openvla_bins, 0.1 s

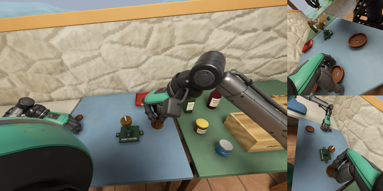R 40 82 352, 8 80 60, -78 -32 53, 10, tips 15 31 124, 21 53 125, 4 58 126, -13 51 122, -28 52 109. L -408 201 560, 8 80 59, -100 9 1, 77, tips 15 -2 125, 21 -94 126, 4 -96 125, -12 -94 122, -27 -91 108. Base. Camera 1301, -8 -80 -60

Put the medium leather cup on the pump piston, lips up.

128 128 128 128 128 128 0 128 128 128 128 128 128 128 128 128 128 128 128 128 128 128 128 128 128 128 128 128 196 128 128 128 128 129 128 128 129 128 128 128 128 128 128 128 128 128 128
